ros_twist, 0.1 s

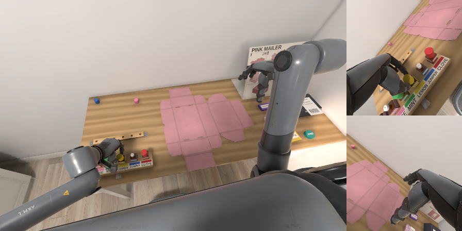R 436 -382 321, 0 0 -100, 100 0 0, 96, tips 17 -13 122, 29 106 123, 6 107 125, -18 107 121. L 369 176 91, -10 4 -99, -94 34 11, 9, tips 16 -29 123, 25 -64 125, 6 -45 64, -13 -42 57. Base. Camera 119 -15 712, 54 -12 -83, -21 -98 0

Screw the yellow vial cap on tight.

right_twist: {linear: {x: 0.000, y: 0.000, z: 0.000}, angular: {x: 0.00, y: 0.00, z: 0.00}}
right_gripper: {position: 0.096}
right_thumb: {thumb_x: 0.000, thumb_y: 0.000, thumb_z: 0.000}
right_index: {index_x: 0.000, index_y: 0.000, index_z: 0.000}
right_middle: {middle_x: 0.000, middle_y: 0.000, middle_z: 0.000}
right_ring: {ring_x: 0.000, ring_y: 0.000, ring_z: 0.000}
left_twist: {linear: {x: -0.001, y: -0.009, z: -0.001}, angular: {x: -0.02, y: -0.01, z: -1.82}}
left_gripper: {position: 0.000}
left_thumb: {thumb_x: 0.000, thumb_y: 0.000, thumb_z: 0.000}
left_index: {index_x: 0.000, index_y: 0.000, index_z: 0.000}
left_middle: {middle_x: 0.000, middle_y: 0.000, middle_z: 0.000}
left_ring: {ring_x: 0.000, ring_y: 0.000, ring_z: 0.000}
cmd_vel: {linear: {x: 0.000, y: 0.000}, angular: {z: 0.00}}
